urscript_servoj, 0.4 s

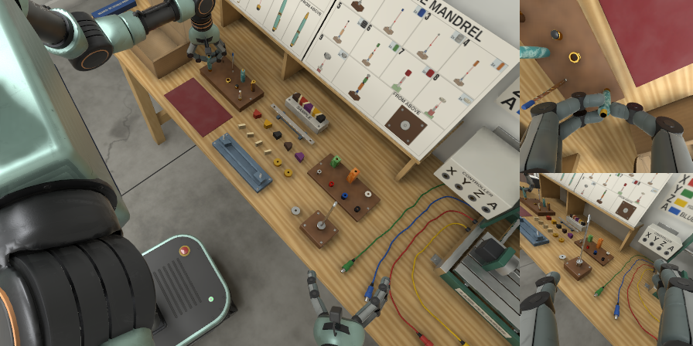R joints -41 58 102 -14 25 119, 409 -351 194, 75 55 -36, 66 -65 38, 126, tips 0 -75 146, 12 74 147, -12 74 147. L joints 17 23 69 22 -84 -30, 505 426 69, 5 2 -100, -93 37 -4, 5, tips 0 12 129, 12 -10 131, -12 -10 131. Torso joints 931. Base. Camera 170 -336 927, 27 35 -90, 84 -54 4
servoj([-0.7162, 1.0098, 1.7784, -0.2518, 0.4299, 2.0788]) # right
rq_move(0) # right
set_thumb([0.000, -0.075, 0.146]) # right
set_index([0.012, 0.074, 0.147]) # right
set_middle([-0.012, 0.074, 0.147]) # right
servoj([0.2928, 0.4086, 1.1966, 0.3760, -1.4658, -0.5257]) # left
rq_move(245) # left
set_thumb([0.000, 0.012, 0.129]) # left
set_index([0.012, -0.010, 0.131]) # left
set_middle([-0.012, -0.010, 0.131]) # left
set_torso([0.931])
set_base([0.000, 0.000, 0.0000])

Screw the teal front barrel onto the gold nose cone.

servoj([-0.7177, 1.0104, 1.7784, -0.2482, 0.4305, 2.0749]) # right
servoj([0.2842, 0.3924, 1.2245, 0.3273, -1.4761, 0.1277]) # left
rq_move(255) # left
set_thumb([0.000, 0.009, 0.128]) # left
set_index([0.012, -0.008, 0.130]) # left
set_middle([-0.012, -0.008, 0.130]) # left
set_base([0.000, 0.000, 0.0001])
